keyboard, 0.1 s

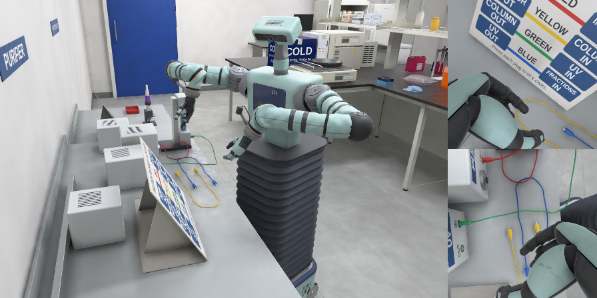R -181 470 1397, -48 63 -61, 27 77 58, 32, tips 13 10 104, 13 72 105, 5 36 62. L 16 505 1163, -50 55 67, 29 -62 73, 16, tips 13 -19 104, 13 -59 105, 5 -37 62. Base. Camera 1582, 0 39 92, 100 -1 0

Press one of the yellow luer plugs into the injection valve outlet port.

R> d3 f15 s2 i3 e3 l1 x12 index 0 -3 0
